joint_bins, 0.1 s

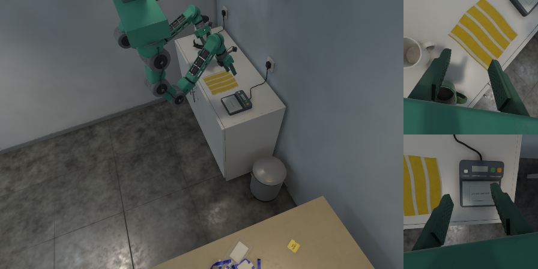R joints -14 -12 29 113 108 145 -66, 436 -185 1028, 35 -15 -93, 21 -95 23, 61. L joints 6 -42 77 77 74 -122 164, 434 153 1014, 23 -51 -83, -88 -48 5, 60. Torso joints 358. Base. Camera -96 -1259 2047, 15 57 -81, 92 -37 -9

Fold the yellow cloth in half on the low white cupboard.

125 134 131 114 114 143 140 124 122 135 127 120 124 125 128 126 128 128 128 128
